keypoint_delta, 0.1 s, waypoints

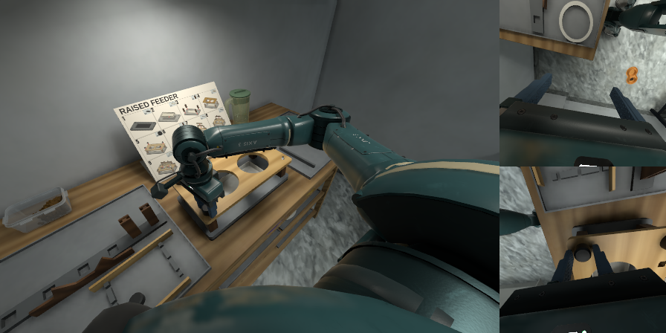R -115 412 291, 0 100 1, -77 -1 64, 37. L -462 257 -137, 0 100 1, 69 1 -72, 110. Base. Head -34 42. Camera 535, 0 67 74, 100 0 0

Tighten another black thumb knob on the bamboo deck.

R500500501513499534487500462 L500500500 B500500500 E503500
